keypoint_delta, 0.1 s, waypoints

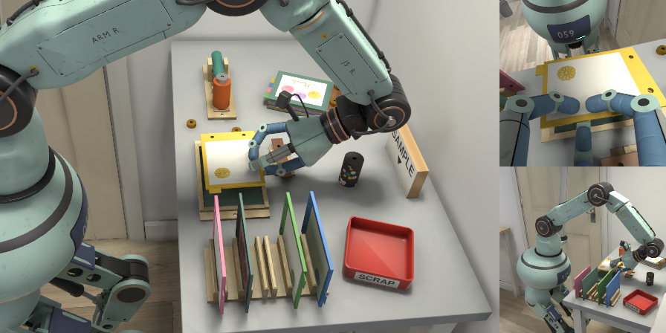R 56 701 685, -81 59 -5, 33 52 79, 6, tips 0 -13 132, 12 5 133, -5 4 150. Base. Camera 1558, 5 72 70, 100 -7 0

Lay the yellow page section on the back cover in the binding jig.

R499501500502503504499499497t500500500i498501500m509494495 B499500500
